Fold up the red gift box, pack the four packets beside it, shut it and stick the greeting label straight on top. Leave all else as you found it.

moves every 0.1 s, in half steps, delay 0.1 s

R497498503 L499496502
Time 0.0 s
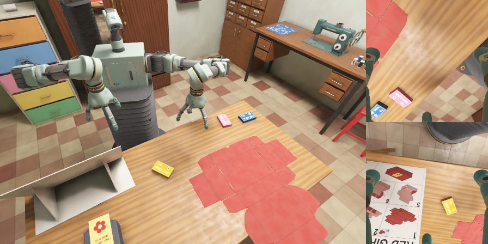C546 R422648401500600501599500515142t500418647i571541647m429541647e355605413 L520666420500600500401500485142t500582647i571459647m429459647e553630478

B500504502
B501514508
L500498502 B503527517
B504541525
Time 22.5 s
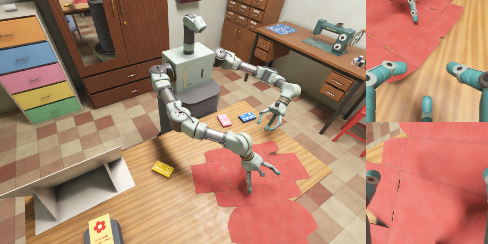C546 R594706365552585488416553513142t500419647i577545644m416560635e501655406 L619697437443563447418462542066t500541646i536479646m464480646e647678535

R484494553495458530500m511484510 L437506584504522499500
R484494553495458530500 L459502555e500506525
R486494555497458530500 L478500530502508500500e498508511
R486494555497458530500m502498500
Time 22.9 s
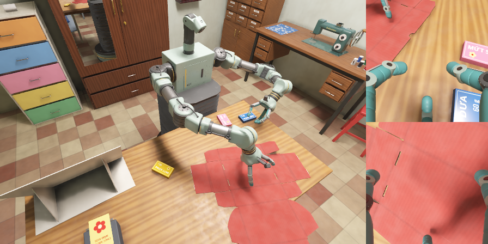C546 R592706374539592496408538489142t500418647i571541646m428542646e505650408 L609698451438564454423462551066t500541646i536479646m464480646e648678545

R486496555495458530500m501499500
R486494555495458530500
R484496555495460530500
R484494555495460530500
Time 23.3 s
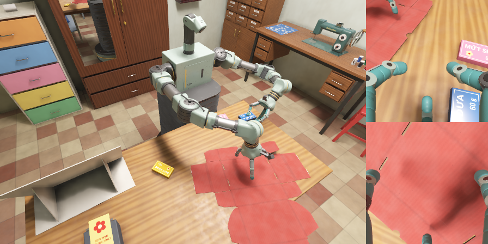C546 R590706383523597500408522466142t500418647i571541647m429541647e510646411 L609699451438564455423462551066t500541646i536479646m464480646e648679546

R484496555495460530500
R485500553496460528500
R487508548496464526500
R490518535498474519500
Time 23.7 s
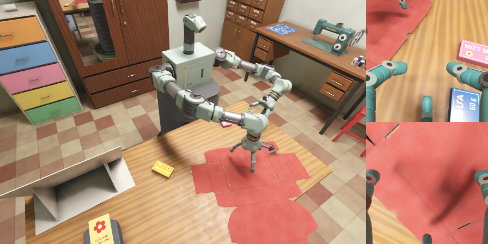C546 R587706392507600501416506445142t500418647i571541647m429541647e515641414 L609699451438564455423462551066t500541646i536479646m464480646e648679546

R492528520
R496526507
hold
hold
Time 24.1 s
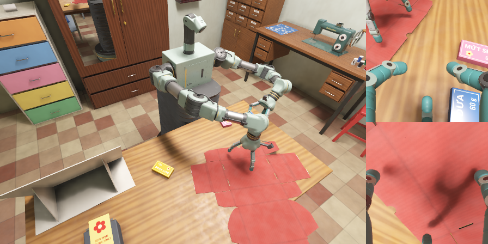C546 R586710395500600500421500438142t500418647i571541647m429541647e519642416 L609699451438564455423462551066t500541646i536479646m464480646e648679546

hold
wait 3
R494498501 L497496503
hold
hold
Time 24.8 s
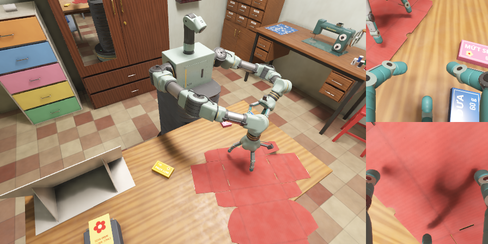C546 R586710395500600500421500438142t500418647i571541647m429541647e519642416 L609699451438564455423462551066t500541646i536479646m464480646e648679546

L497496503
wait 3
Rt500490494i509505495m491505495
Rt500484491i514508492m486508492
R497498503
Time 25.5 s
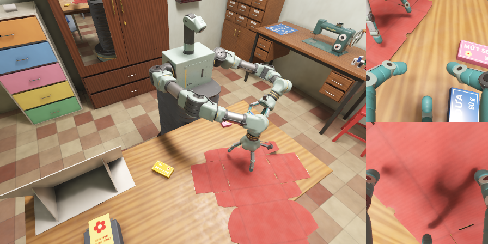C546 R586710395500600500421500438142t500416646i572542646m428542646e518642416 L609698452438564455423462551066t500541646i536479646m464480646e648679546

Ri507504495m493504495
hold
hold
hold
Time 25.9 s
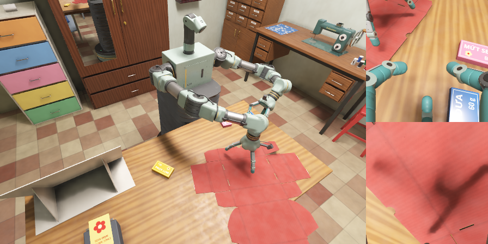C546 R586710395500600500421500438142t500402638i584549638m416549639e518642416 L609698452438564455423462551066t500541646i536479646m464480646e648679546

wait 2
R496508501
R496520501
R496532501
R496536501
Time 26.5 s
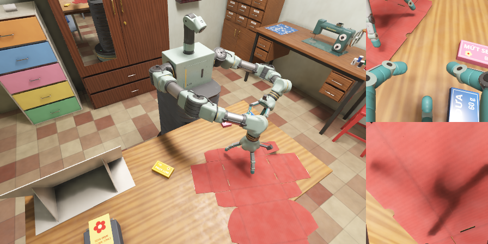C546 R586712395500600500421500438142t500402638i585549638m415549638e518643416 L609698452438564455423462551066t500541646i536479646m464480646e648679546

R497534503
R497530503
R497520503
R495510503
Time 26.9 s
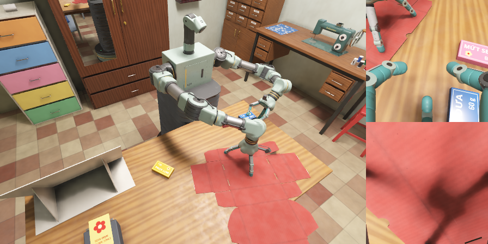C546 R586718395500600500421500438142t500402638i585549638m415549638e519647416 L609698452438564455423462551066t500541646i536479646m464480646e648679546

R482506512500494500500t500501500
R469506524500488500500i499499501m501499501
R457506535500482500500i498498502m501499502
R450504540500480500500i496497503m502498503
